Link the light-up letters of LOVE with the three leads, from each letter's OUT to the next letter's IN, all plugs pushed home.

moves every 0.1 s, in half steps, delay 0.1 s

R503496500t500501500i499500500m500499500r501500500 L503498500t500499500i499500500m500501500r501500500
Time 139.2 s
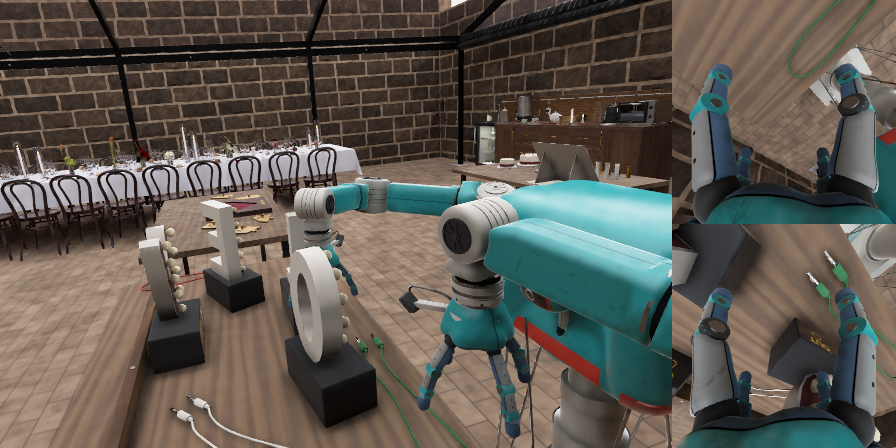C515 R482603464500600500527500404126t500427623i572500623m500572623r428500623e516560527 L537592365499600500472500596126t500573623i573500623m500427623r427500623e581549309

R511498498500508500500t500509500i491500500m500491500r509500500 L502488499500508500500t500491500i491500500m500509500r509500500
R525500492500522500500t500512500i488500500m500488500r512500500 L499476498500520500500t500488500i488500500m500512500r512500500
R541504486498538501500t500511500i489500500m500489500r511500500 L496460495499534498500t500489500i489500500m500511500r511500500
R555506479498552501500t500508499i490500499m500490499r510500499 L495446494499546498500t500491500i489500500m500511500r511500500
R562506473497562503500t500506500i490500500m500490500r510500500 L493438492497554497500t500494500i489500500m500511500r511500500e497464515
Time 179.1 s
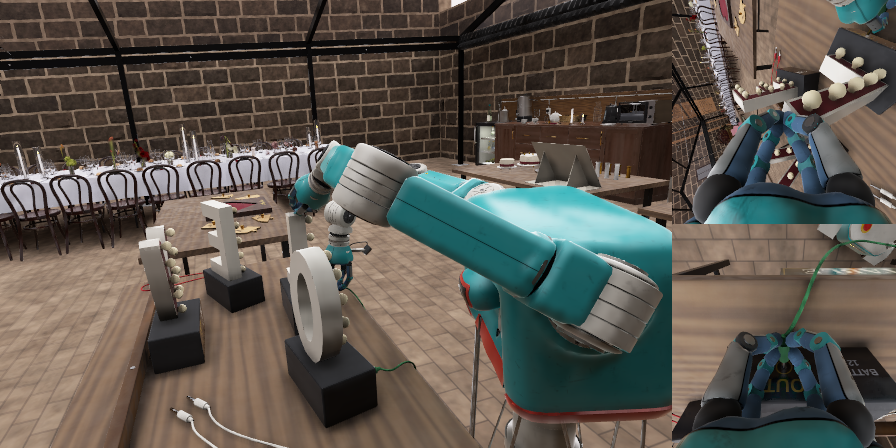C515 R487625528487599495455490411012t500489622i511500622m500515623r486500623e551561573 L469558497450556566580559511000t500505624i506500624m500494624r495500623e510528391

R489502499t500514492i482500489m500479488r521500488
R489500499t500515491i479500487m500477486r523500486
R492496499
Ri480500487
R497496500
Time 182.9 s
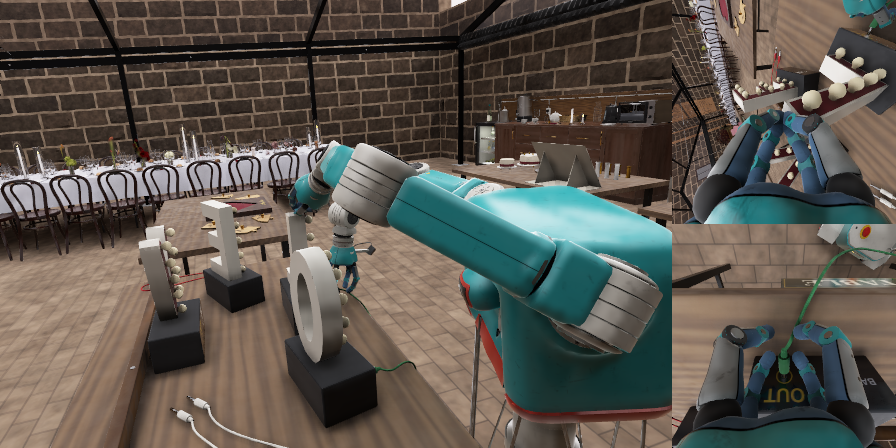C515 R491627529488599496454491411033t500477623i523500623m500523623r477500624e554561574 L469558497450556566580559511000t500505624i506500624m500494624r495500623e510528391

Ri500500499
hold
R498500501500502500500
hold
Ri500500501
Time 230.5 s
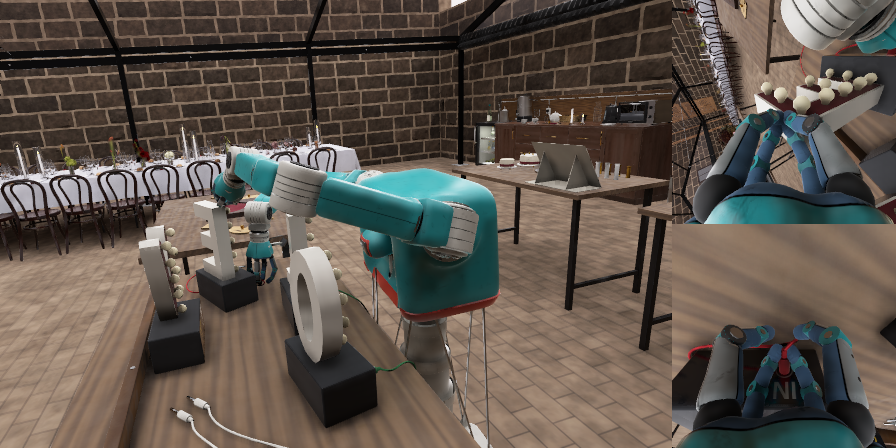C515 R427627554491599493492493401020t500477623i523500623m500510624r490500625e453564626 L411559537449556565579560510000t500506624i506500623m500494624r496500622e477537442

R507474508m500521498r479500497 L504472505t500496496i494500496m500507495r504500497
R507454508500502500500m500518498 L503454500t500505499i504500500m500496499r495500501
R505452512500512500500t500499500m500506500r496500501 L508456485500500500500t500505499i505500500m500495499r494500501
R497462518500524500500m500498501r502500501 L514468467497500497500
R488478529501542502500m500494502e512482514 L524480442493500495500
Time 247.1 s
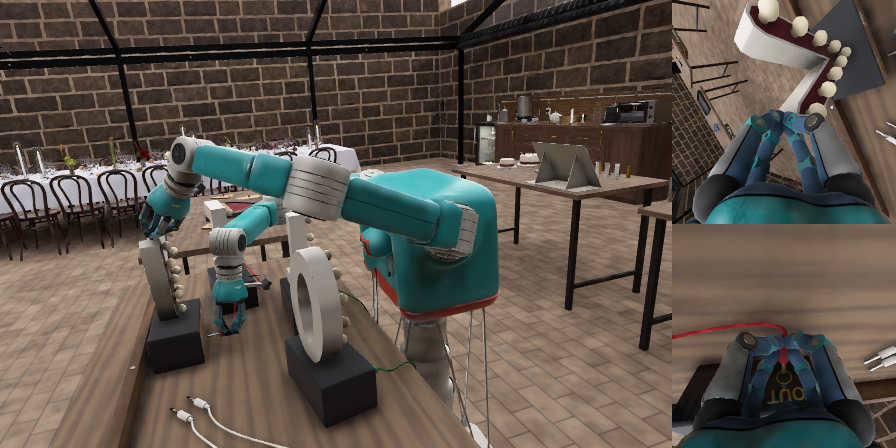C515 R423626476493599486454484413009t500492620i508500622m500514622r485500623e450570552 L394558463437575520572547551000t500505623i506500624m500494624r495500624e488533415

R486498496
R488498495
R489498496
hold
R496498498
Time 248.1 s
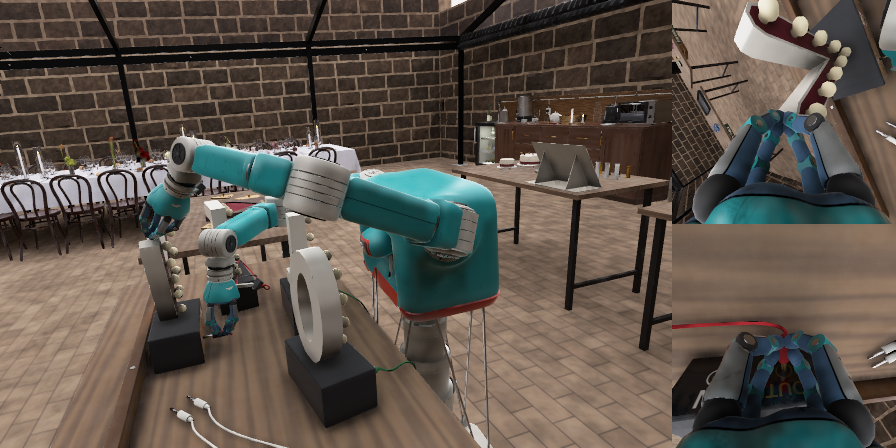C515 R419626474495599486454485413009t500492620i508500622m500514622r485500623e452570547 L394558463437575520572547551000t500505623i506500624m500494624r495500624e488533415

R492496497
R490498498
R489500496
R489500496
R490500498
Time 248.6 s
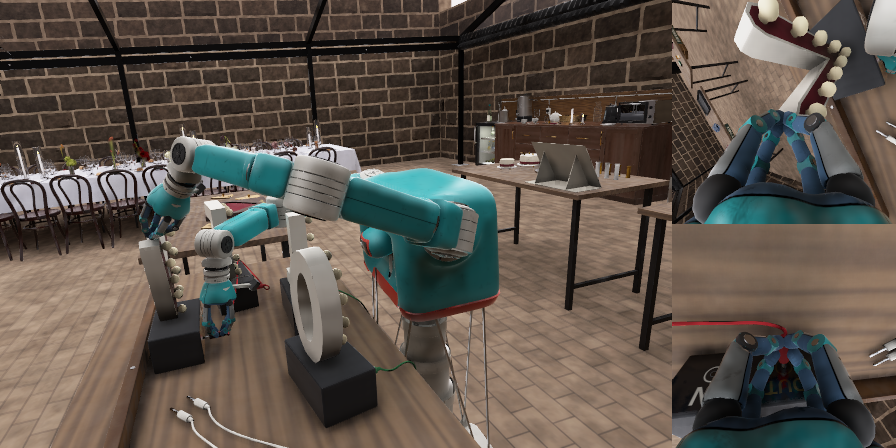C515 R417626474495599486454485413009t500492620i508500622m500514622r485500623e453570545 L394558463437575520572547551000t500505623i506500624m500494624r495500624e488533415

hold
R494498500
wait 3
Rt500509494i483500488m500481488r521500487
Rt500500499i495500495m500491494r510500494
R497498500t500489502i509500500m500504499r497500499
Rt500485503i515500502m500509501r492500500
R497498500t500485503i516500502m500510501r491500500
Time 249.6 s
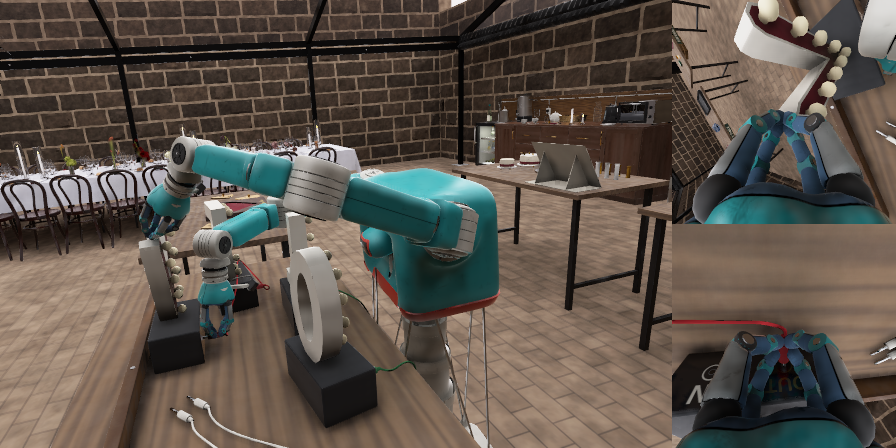C515 R416626474495599486454485413012t500490620i510500621m500515622r485500622e454570544 L394558463437575520572547551000t500505623i506500624m500494624r495500624e488533415

Rt500492501i511500502m500509501r491500501
Rt500498501i504500501m500504501r495500501
Rt500501500m500501500r496500501
Rt500501500
Rm500499500r497500501
R498498501
Rr497500501
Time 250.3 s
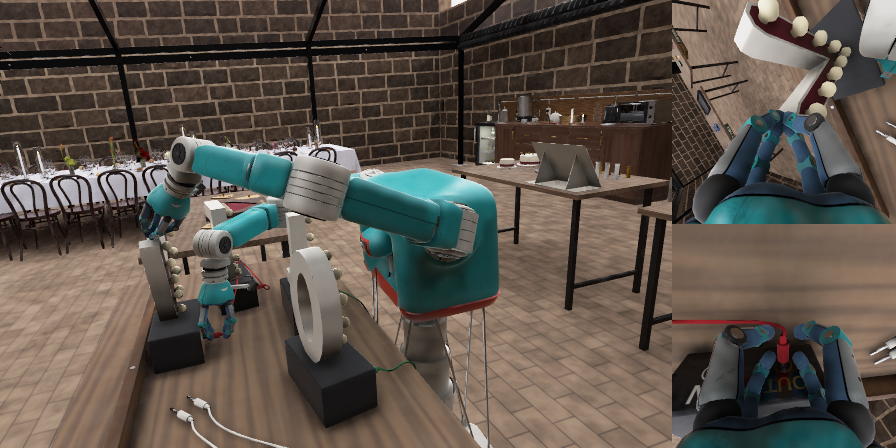C515 R416626473495599486454485413034t500477623i523500623m500524623r477500623e454570544 L394558463437575520572547551000t500505623i506500624m500494624r495500624e488533415

R498496501
R498494501
R503490500
R507486502
R514490504r500500499e490488516
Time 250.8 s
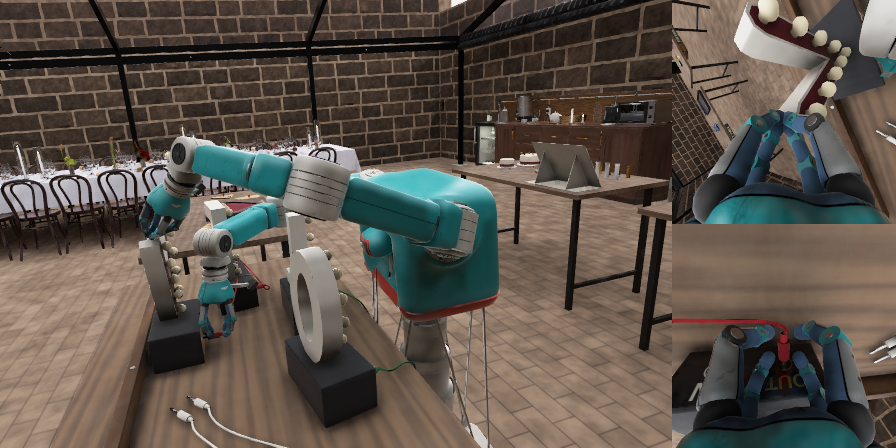C515 R416625474494599486454485413033t500477623i523500623m500523623r475500624e453570545 L394558463437575520572547551000t500505623i506500624m500494624r495500624e488533415

R521496506500500503500r502500499
R519504507
R512512505498500501500
R507516502498500501500
R501512502
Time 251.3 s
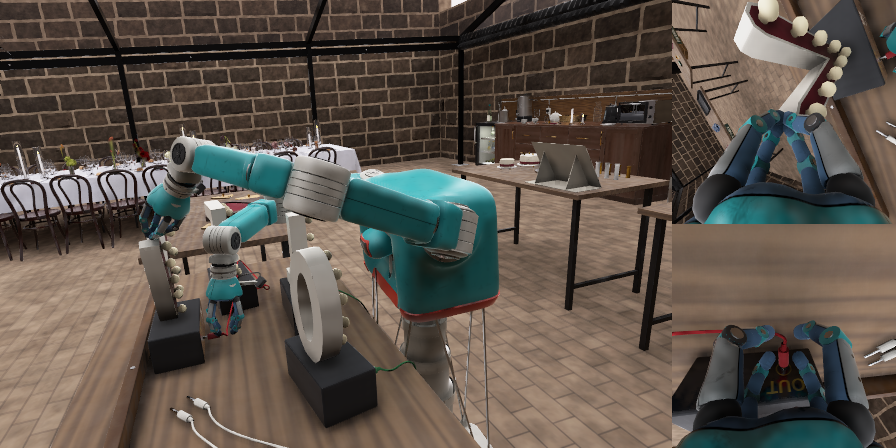C515 R421625475493599485454483413033t500477623i523500623m500523623r476500623e450569550 L394558463437575520572547551000t500505623i506500624m500494624r495500624e488533415

R498506501
hold
R500500500501500502500
hold
R500498497500500500500
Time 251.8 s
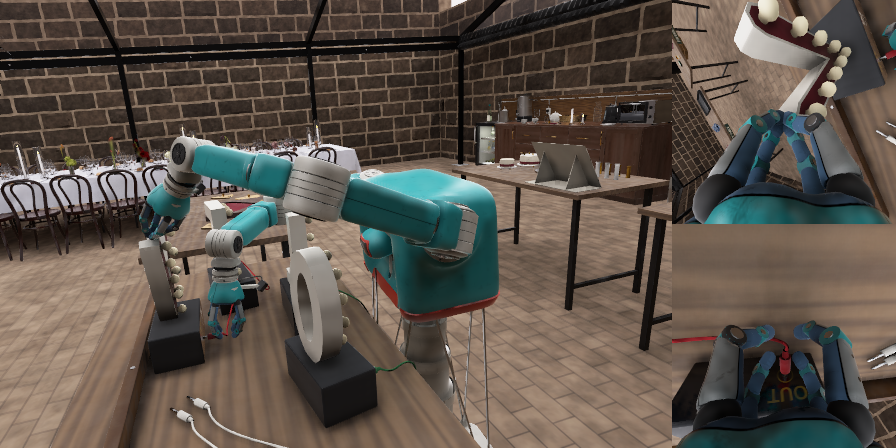C515 R421627475492599485454483413033t500477623i523500623m500523623r477500623e450570551 L394558463437575520572547551000t500505623i506500624m500494624r495500624e488533415

R499498498
hold
hold
R500500497
R499500496
hold
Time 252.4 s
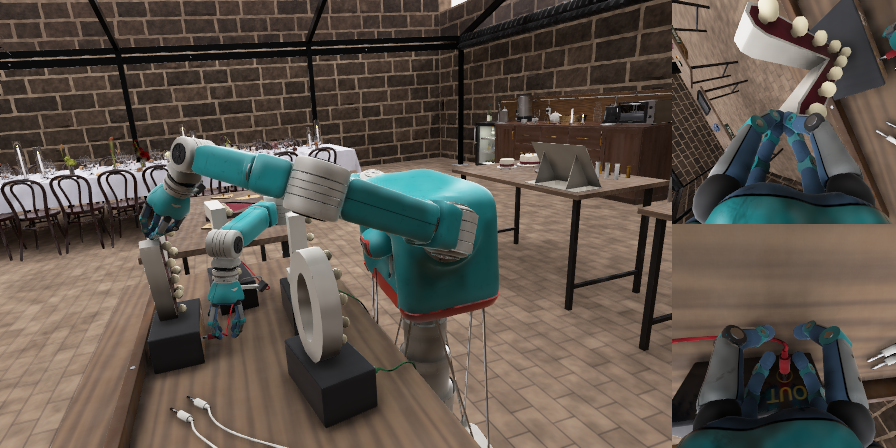C515 R421627475492599485454483413033t500477623i523500623m500523623r477500623e450570551 L394558463437575520572547551000t500505623i506500624m500494624r495500624e488533415

hold
hold
Rm500488501r512500501
hold
Rm500488500r512500500
hold
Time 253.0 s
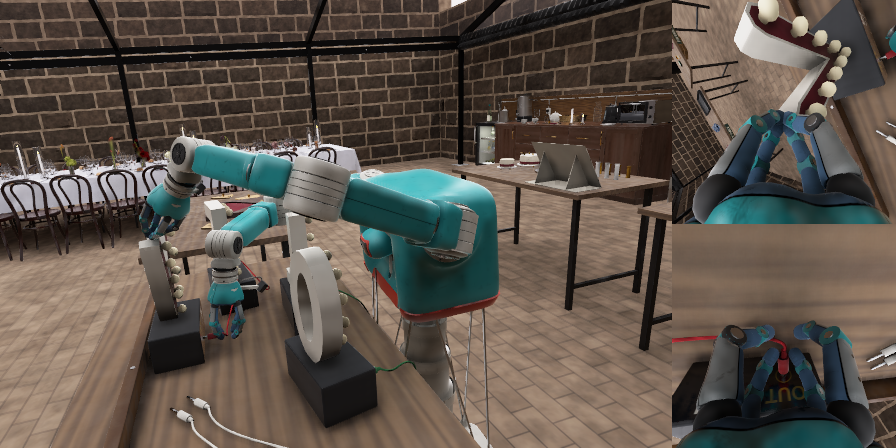C515 R421627475492599485454483413025t500477623i523500623m500515625r485500624e450570550 L394558463437575520572547551000t500505623i506500624m500494624r495500624e488533415

hold
Rm500495498r506500498
Rm500493497r509500497
Rm500491496r511500495
Rm500490494r512500494
Rm500488493r513500493
Rm500487493r514500492
hold
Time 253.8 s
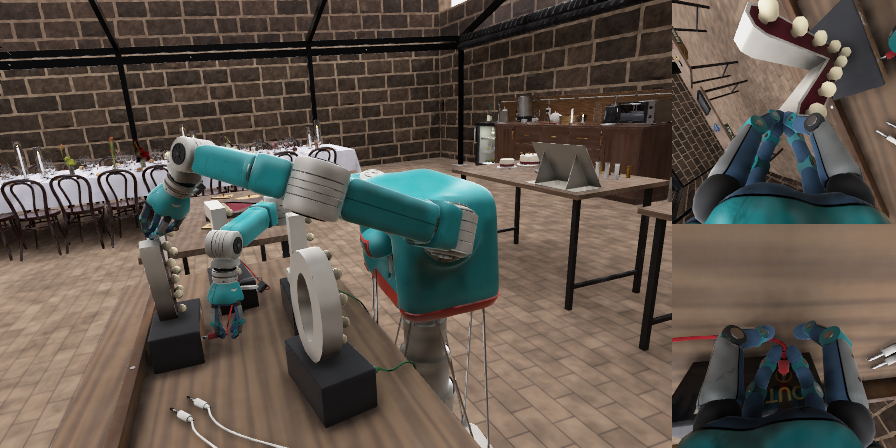C515 R421627475491599485454483413021t500477623i523500623m500511623r489500624e450570550 L394558463437575520572547551000t500505623i506500624m500494624r495500624e488533415

hold
R499498498
R493498498
R492496497
R489496496m500499500r501500500
R485496495r501500499
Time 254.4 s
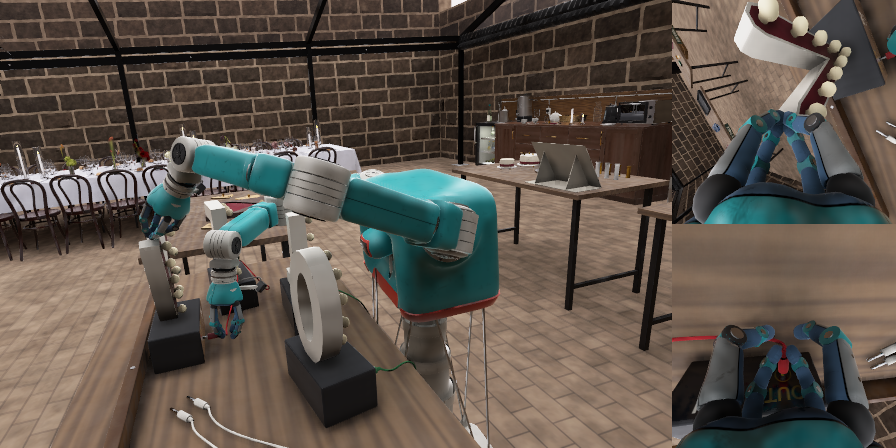C515 R420627474492599485454483413020t500477623i523500623m500511623r490500623e451570549 L394558463437575520572547551000t500505623i506500624m500494624r495500624e488533415

R482496494m500498499
R482496497m500496498r503500498
R480496499m500496498r502500499
R476498497r502500500
R478498496
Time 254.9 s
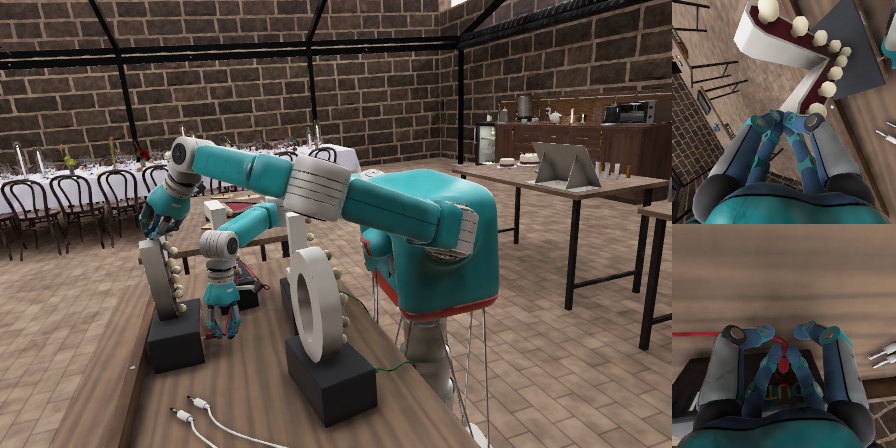C515 R418627474493599486454484413020t500477623i523500623m500510623r490500623e452570547 L394558463437575520572547551000t500505623i506500624m500494624r495500624e488533415

R480498496
R485498495m500499500r499500500
R486496493
Rm500500501r499500500
hold
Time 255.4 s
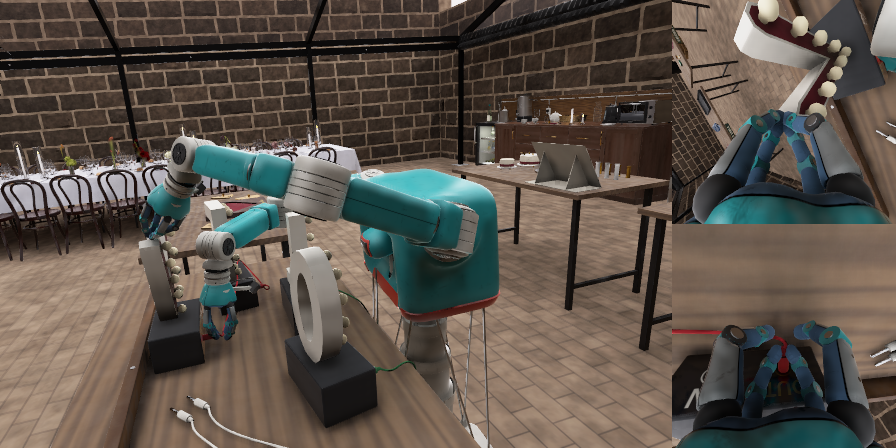C515 R417627473493599486454484413019t500477623i523500623m500510623r490500623e453570545 L394558463437575520572547551000t500505623i506500624m500494624r495500624e488533415

R486496496m500501500
Rr499500501
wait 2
R494498500t500498500i502500500m500518500r482500500 L500504500t500485490i475500482m500524483r524500483
R503494503501500502500m500521499r480500499 L500484500t500493495i486500490m500513491r512500491
R505478503m500523499r478500499 L502464499t500502499i500500497m500500498r499500498
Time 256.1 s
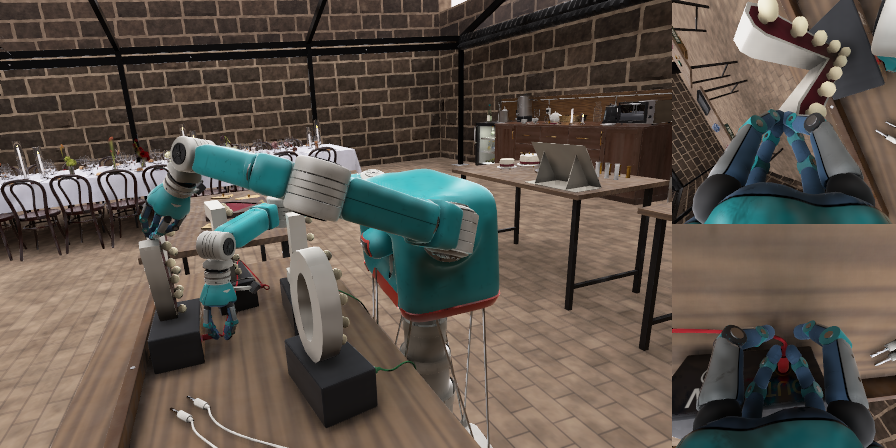C515 R417627473492599486454484413021t500477623i524500623m500511623r489500623e453570546 L394558463438576520573547551000t500506623i506500624m500494624r495500624e488533416

R508458503500502500500m500514499r482500499 L510448499t500505500i505500499m500496499r495500499
R515448511500508500500m500501501r497500501 L527454495497500497500
R518446521500518500500m500496501r504500501 L545464485495500491500
R521450540500536500500m500494501e478462554 L568474475490498482500
R525456560500554500500r505500500 L589478468485498473500
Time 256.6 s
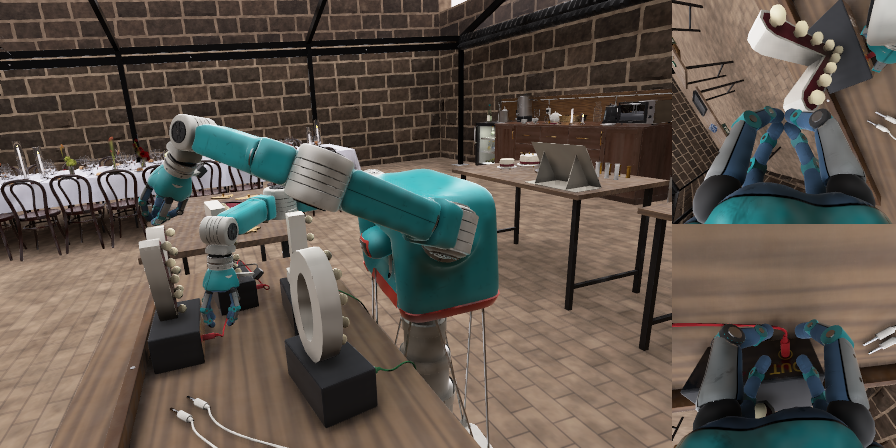C515 R420617476491599487448484416041t500475623i525500623m500529623r470500623e450565550 L399549461441579518575544550007t500511623i510500623m500490623r490500623e490528416

R527460572500564500500 L599482468480498462500
R527464572500566500500 L600486469476496454500e522464510
R524464571503566500500 L601492473475496453500
R524462571502568499500 L604496479475498456500
R526460570502568499500 L601500482479498463500
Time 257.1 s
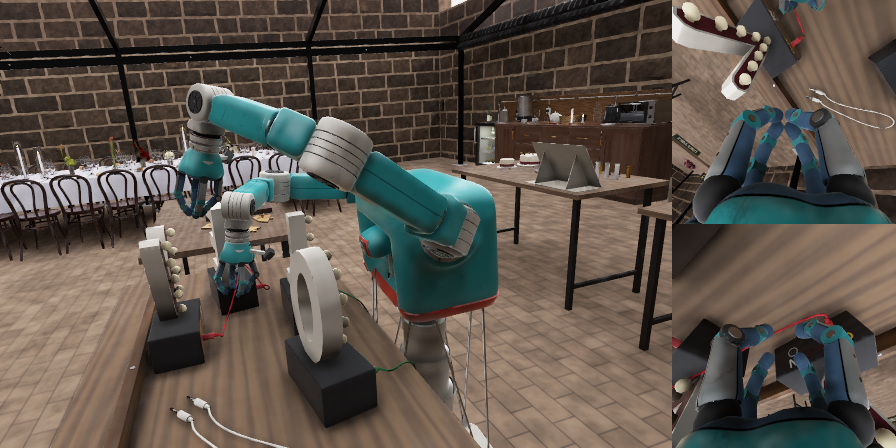C515 R426606494485599494411484457037t500475623i525500623m500525623r474500623e445556569 L426546453472596501585524546008t500511623i511500623m500490623r490500623e498519415

R526460570503566497500 L591502483485498471500
R529460573503566497500e503464553 L570502487491498481500
R534460576503566497500 L550498491494500490500e525484489
R538460584503558497500 L527498498
R540462589503548497500 L510498502
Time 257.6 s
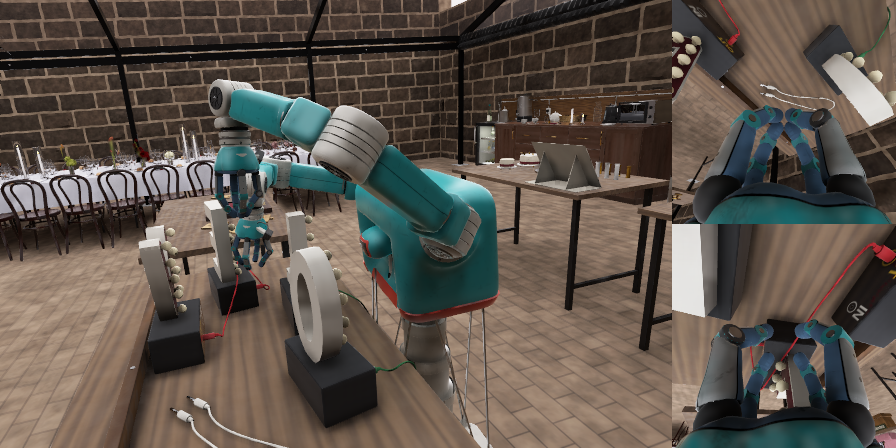C515 R433596515486599505403486518037t500475623i525500623m500525623r474500623e445547584 L448547448495599488589510545008t500511623i511500623m500490623r490500623e504515411

R521466595502538496500
R498466599502530496500 L500498500
R484466601502526496500
R474466599502524496500
R469466598502522496500
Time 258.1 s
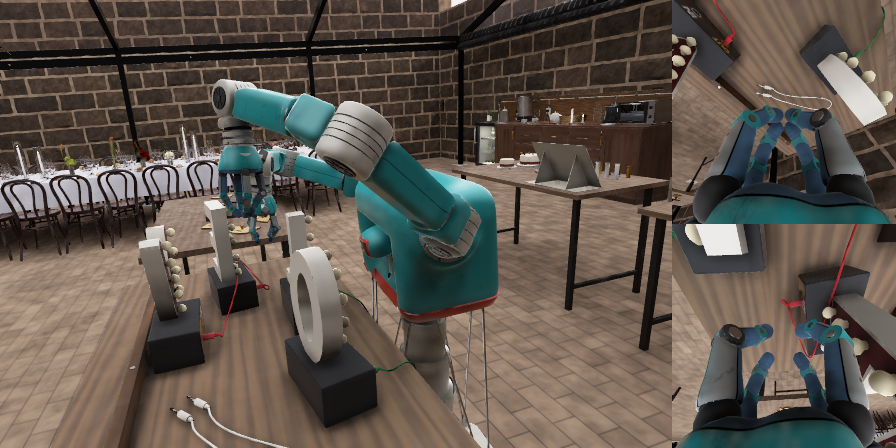C515 R437587541492599510414488550037t500475623i525500623m500525623r474500623e449542607 L449547448496599488589509544008t500511623i511500623m500490623r490500623e505515411

R463468598502522496500e536488569
R462468596500522497500e542476561
R460466595502522499500e540480553
R455466592502522499500e531490539
R448470590502522499500
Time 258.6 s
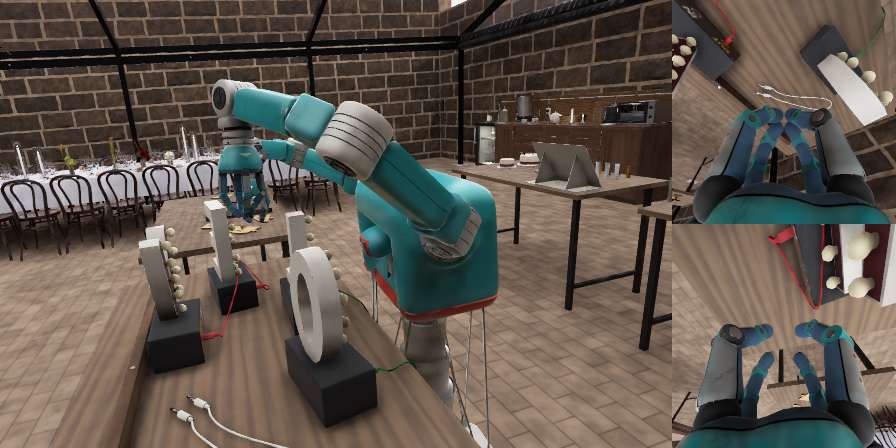C515 R426578568498599512427490567037t500475623i525500623m500525623r474500623e459538625 L449547448496599488589509544008t500511623i511500623m500490623r490500623e505515411

R443476581502520499500
R442486568500518500500e505492503
R451496550500514500500e503490497
R465502533501510502500
R482502516501506502500
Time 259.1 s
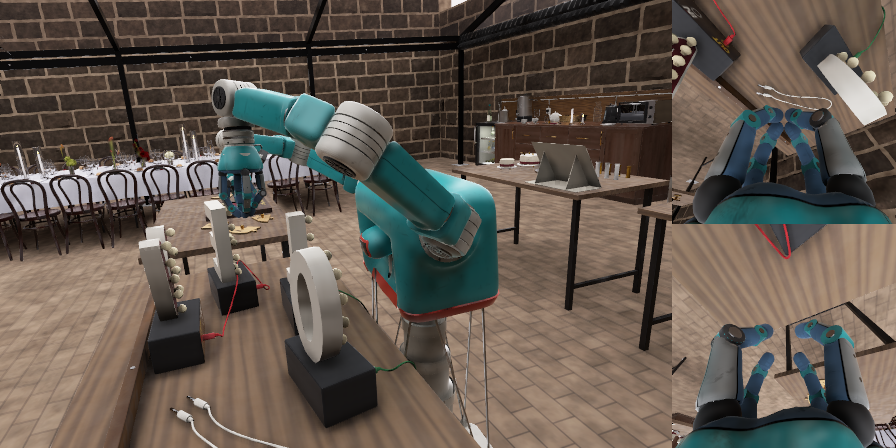C515 R411574589502599512441492580037t500475623i525500623m500525623r474500623e463537629 L449547448496599488589509544008t500511623i511500623m500490623r490500623e505515411

hold
hold
hold
hold
hold
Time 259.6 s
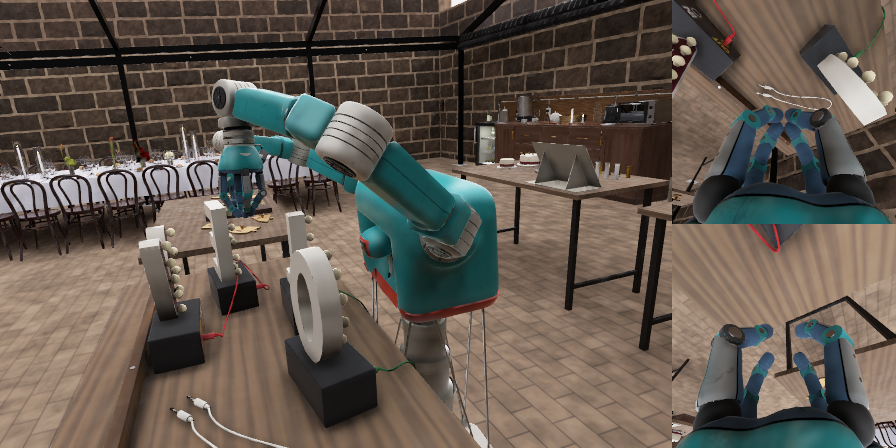C515 R409574590502599512442491581037t500475623i525500623m500525623r474500623e462537629 L449547448496599488589509544008t500511623i511500623m500490623r490500623e505515411

hold
R503496500
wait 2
R503492500 L503492500
R503482500e494502502 L503480500e486504493
R503466500e491498502 L504466502e478502490
R503456500e492488499 L503456500e481490493
R503446500e492480497 L503446500e484482500
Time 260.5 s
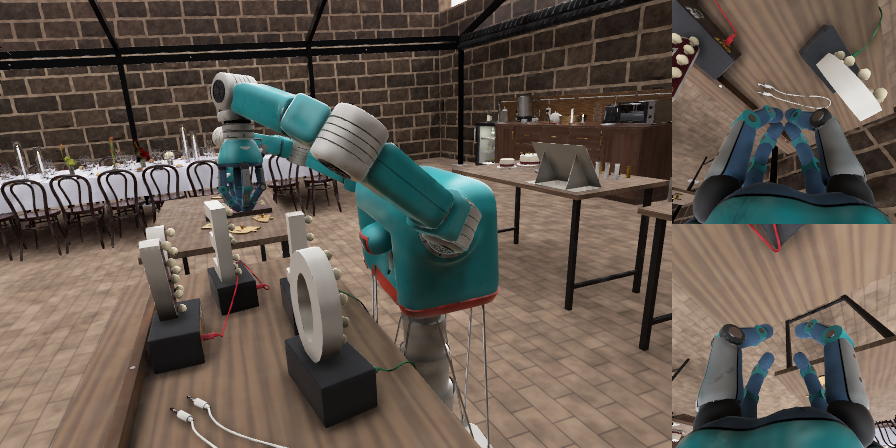C515 R409570590501599512442491581037t500475623i525500623m500525623r474500623e461537629 L449543449496599488589509544008t500511623i511500623m500490623r490500623e502515410

R503444500e493476495 L503444500e487478503
R503454500e495474497 L503454500e491476502
R501460502e497474497 L500460500e496472501
R501462502e499470498 L500462500e500466500
R502458499e499464498 L503458500e501462502
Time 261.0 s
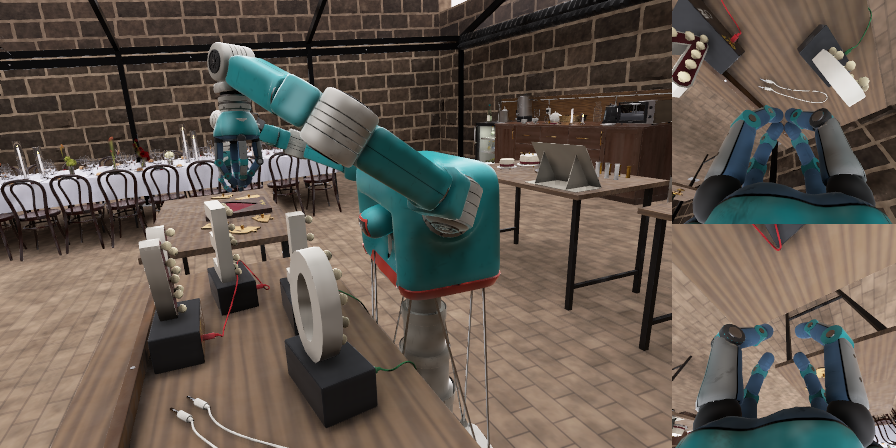C515 R409557590502599512442491581037t500475623i525500623m500525623r474500623e460530628 L449530448496599488589509545008t500511623i511500623m500490623r490500623e499508411

R502456499e500462497 L503458500e501460502
R503460500e502462499 L501460502e501462502
R501468502e501466502 L501468502e502466499
R501482502e503474503 L501480502e500474494
hold
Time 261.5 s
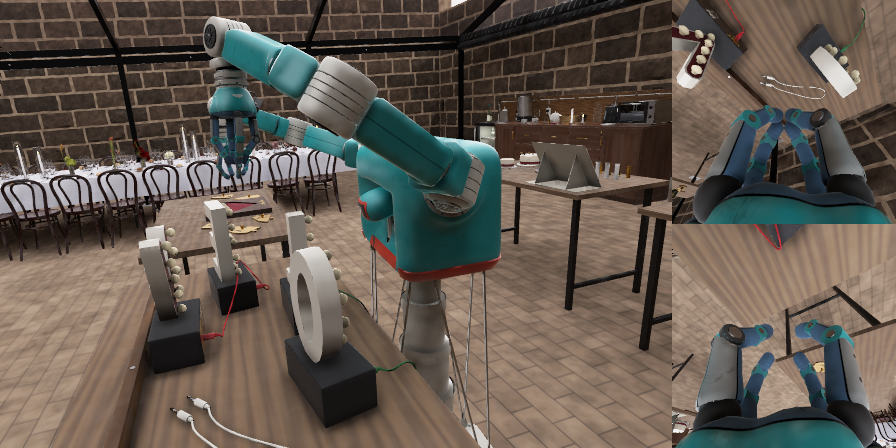C515 R409547590502599512442491581037t500475623i525500623m500525623r474500623e460520627 L449520449496599488589509544008t500511623i511500623m500490623r490500623e499498411

hold
hold
hold
hold
R503496497 L503496497 B500499502
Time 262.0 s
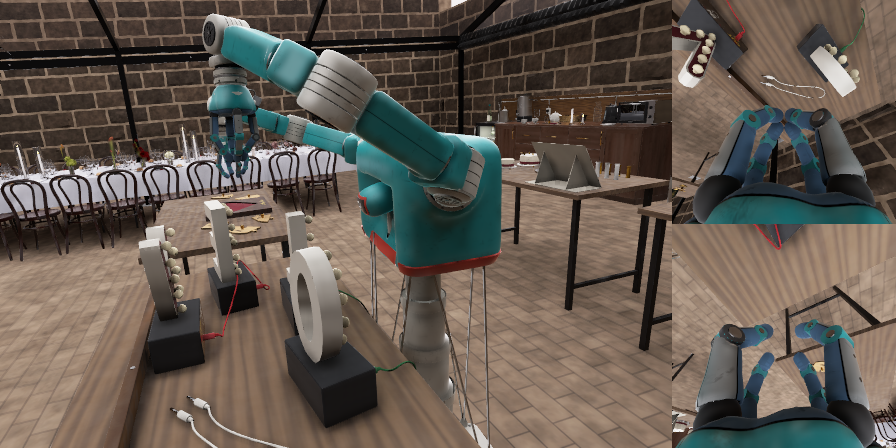C515 R409547590502599512442491581037t500475623i525500623m500525623r474500623e460519628 L449519449496599488589509544008t500511623i511500623m500490623r490500623e499496411

L502496499 B499499507
R502496499 B499499516
B499499525
L504496499 B498500533
R502496499 B497501540
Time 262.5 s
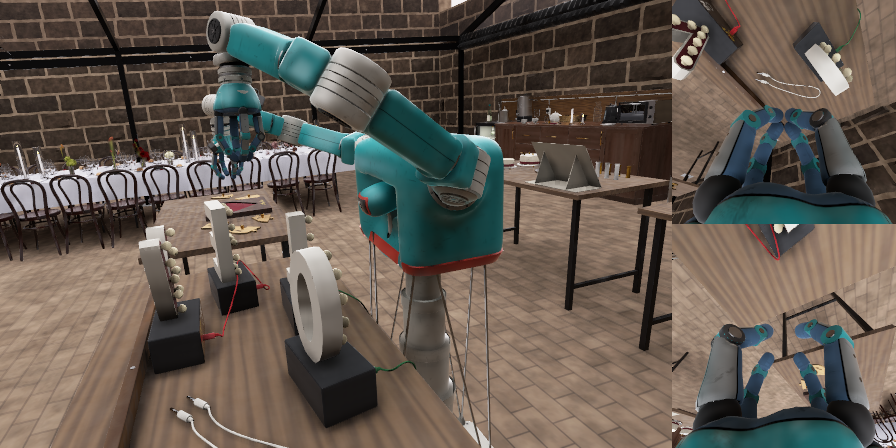C515 R406547583501599512438491578037t500475623i525500623m500525623r474500623e456519624 L453519444496599488587509549008t500511623i511500623m500490623r490500623e504496409

B497503546
L502498499502498499500 B497504552
R499498498 B497506559
R500498497 L502498499500500500500 B497507565
B496510571
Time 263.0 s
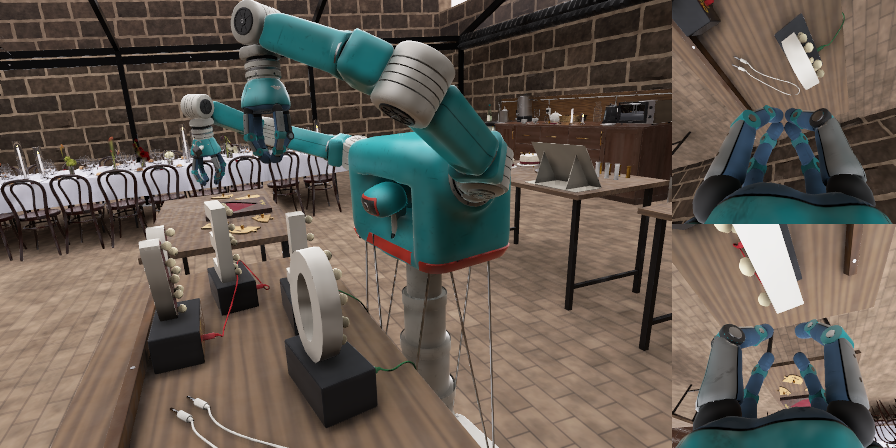C515 R398546557499599512424491564037t500475623i525500623m500525623r474500623e440519608 L471519430499599488575509565008t500511623i511500623m500490623r490500623e526497405

B496512575
R500498500 B495514581
L502498499 B495517584
B496519589
R502498499500498500500 B498521592
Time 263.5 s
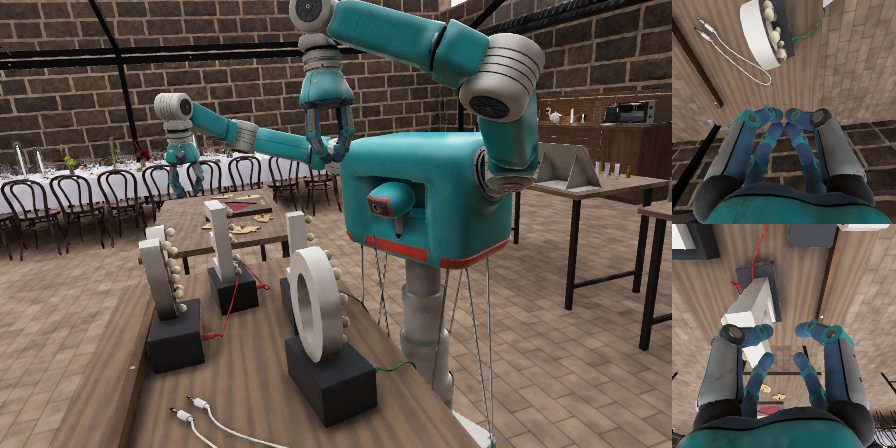C515 R394547520495599511410491542037t500475623i525500623m500525623r474500623e422519581 L499519416502599488555509583008t500511623i511500623m500490623r490500623e558497407

B498524592
B499526588
B499529583
B500532576
B499535568
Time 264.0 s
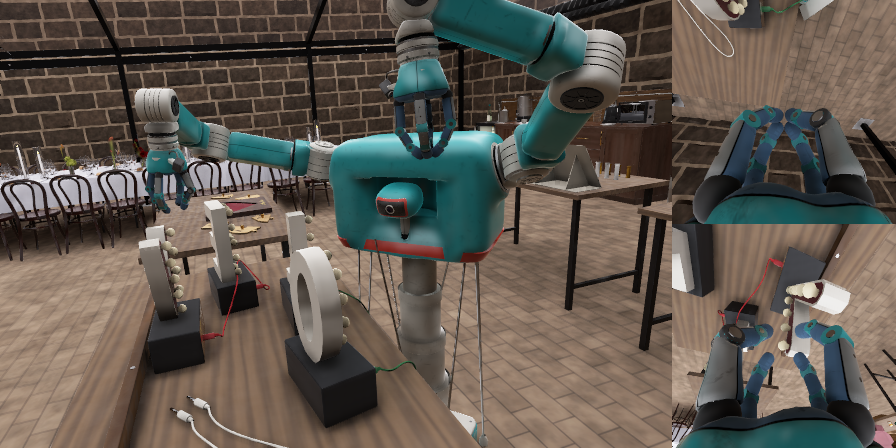C515 R403547473492599509401491510037t500475623i525500623m500525623r474500623e409519539 L535519408506599489526509596008t500511623i511500623m500490623r490500623e594496419

R500498500 B499537562
B499540558
B499542554
R502498499 B498544544
B498546539
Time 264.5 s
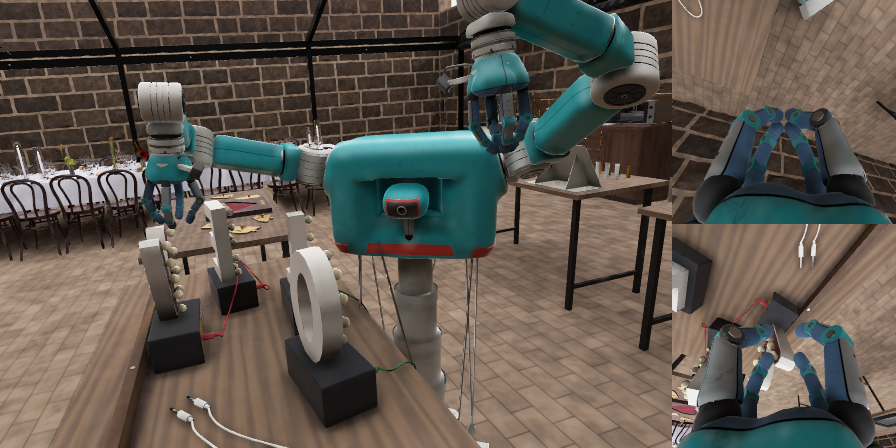C515 R418547439490599507401491486037t500475623i525500623m500525623r474500623e409519502 L562520408508599491502509600008t500511623i511500623m500490623r490500623e619497436

L497494505 B498547539
R504496502 B499549529
R500498497500502500500 B499551514
B498552506
R497496508
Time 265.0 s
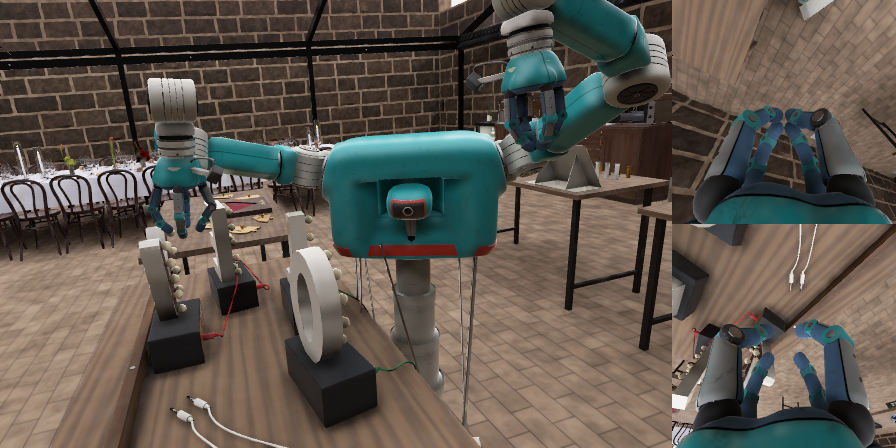C515 R427547426489599506403491477037t500475623i525500623m500525623r474500623e411519488 L573520410509599492492508599008t500511623i511500623m500490623r490500623e627496443

hold
hold
L500500497
hold
hold
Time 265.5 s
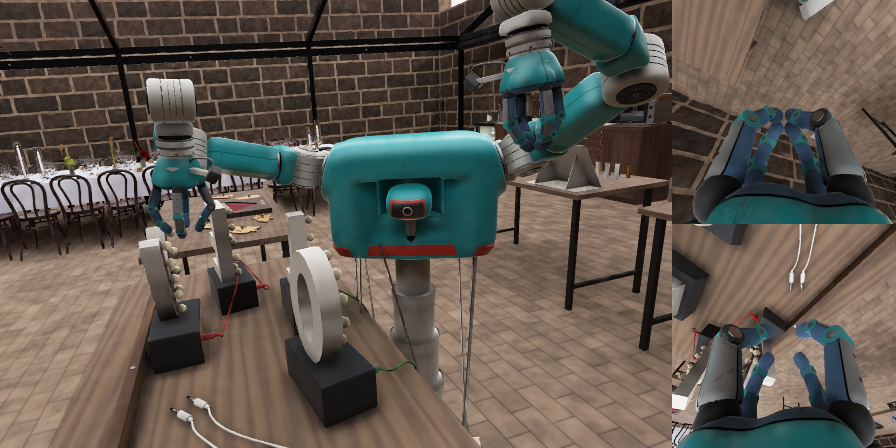C515 R426547427489599506403491476037t500475623i525500623m500525623r474500623e411519488 L573519410510599492492509599008t500511623i511500623m500490623r490500623e627496443

hold
hold
R500502500 B500500500
R498516501e497498505
R496538498e494500511
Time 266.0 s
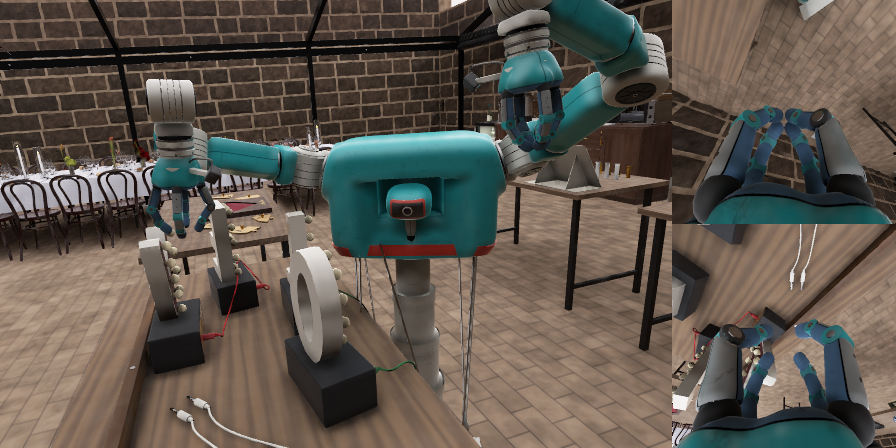C515 R425548427489599506403491477037t500475623i525500623m500525623r474500623e410519489 L572519410510599492492509599008t500511623i511500623m500490623r490500623e626497442

R500564487e497502503 L505498503
R497578490e494516502 L504496507
R490588495e492528499
R488596492 L496496501
R491598487500502500500 L497498497
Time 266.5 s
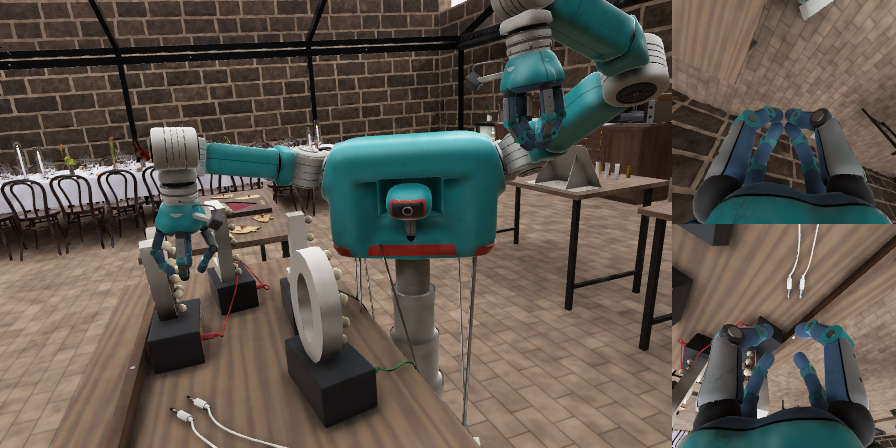C515 R425568424489599506403491477037t500475623i525500623m500525623r474500623e409522489 L573519411509599492492509599008t500511623i511500623m500490623r490500623e627496443

R494596490
R495588491
R493580492499500498500
R495562491
R498540494
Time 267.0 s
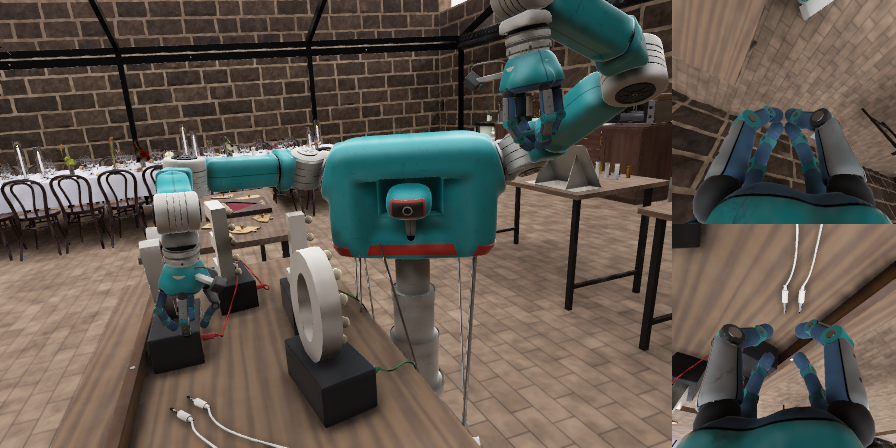C515 R423593421490599507403492477037t500475623i525500623m500525623r474500623e408533487 L573519410510599492492509599008t500511623i511500623m500490623r490500623e627496443

R499518498
R500504503
hold
hold
hold
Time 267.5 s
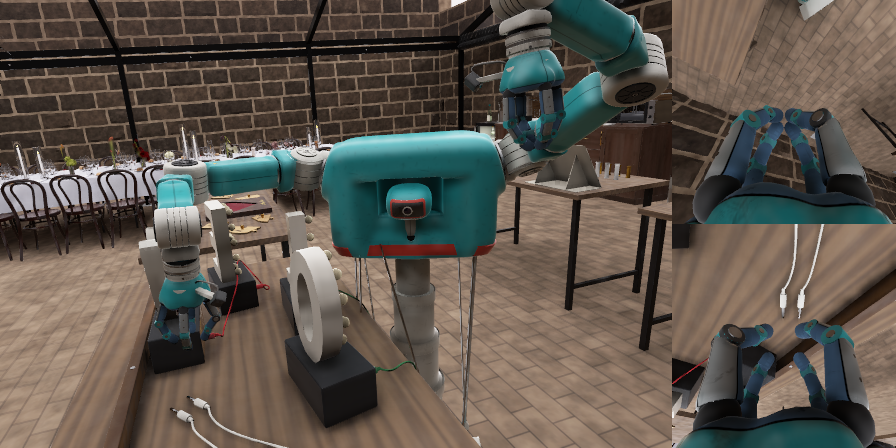C515 R423597420490599506403491477037t500475623i525500623m500525623r474500623e409536486 L573519410510599492492509599008t500511623i511500623m500490623r490500623e627496443

Re505486496
Re506468495
Re509456492
Re509460495
Re509468495
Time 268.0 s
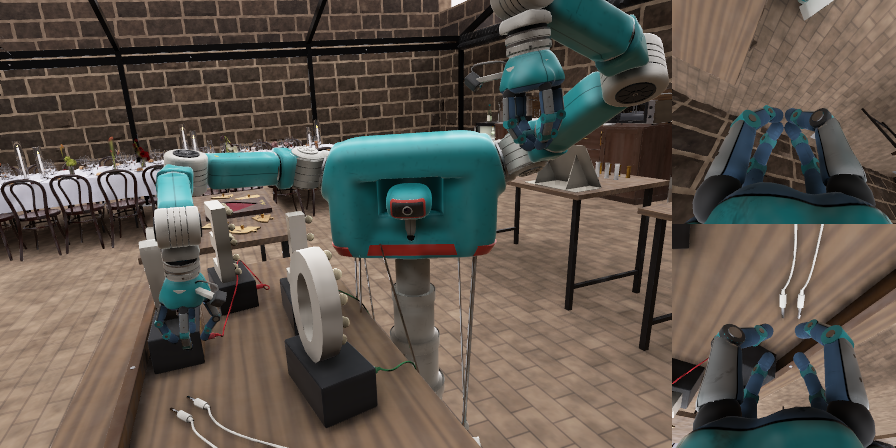C515 R423597420490599506403491477037t500475623i525500623m500525623r474500623e410531485 L573519410510599492492509599008t500511623i511500623m500490623r490500623e627496443

R498496501500502500500e513464491
Re516460491
R501494502500500500500e516464491
R500496503e516468491
Re518466493
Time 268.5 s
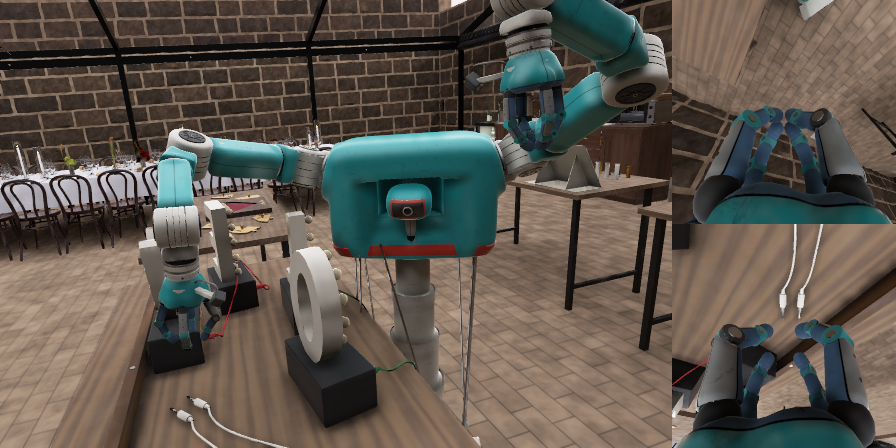C515 R423597420490599506403492478037t500475623i525500623m500525623r474500623e413521483 L573519410510599492492509599008t500511623i511500623m500490623r490500623e627497443

Re521466490
hold
hold
hold
R498516504
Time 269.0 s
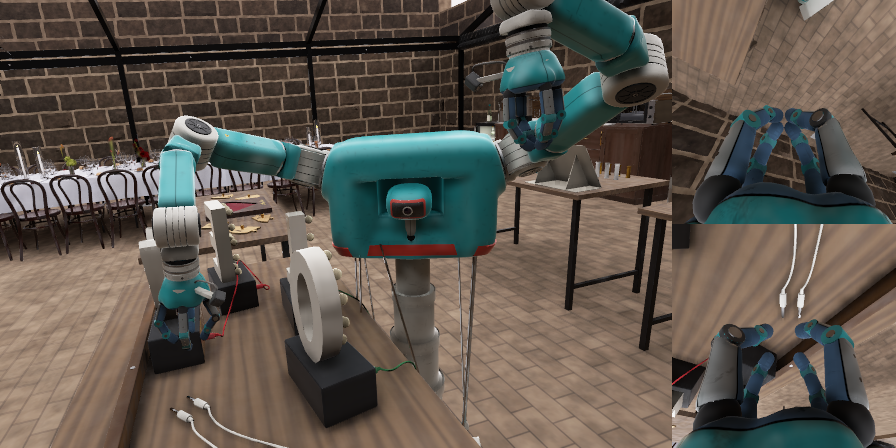C515 R423597420490599506403492478037t500475623i525500623m500525623r474500623e417515482 L573519410510599492492509599008t500511623i511500623m500490623r490500623e627496443

R500536503
R500558503
R500572503e506536479
R501576504e509538477
R501572504
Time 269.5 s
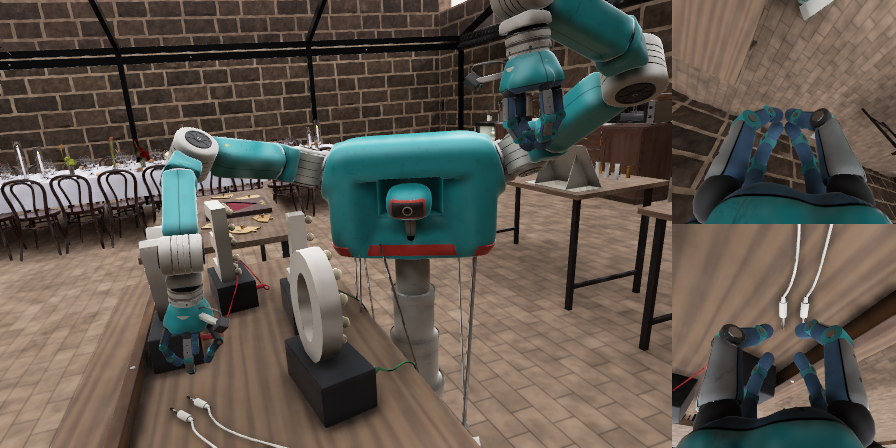C515 R422614420490599507403492478037t500475623i525500623m500525623r474500623e418523477 L573519410510599492492509599008t500511623i511500623m500490623r490500623e627496443

R500556503
R500538503
R500516503
hold
R501496502
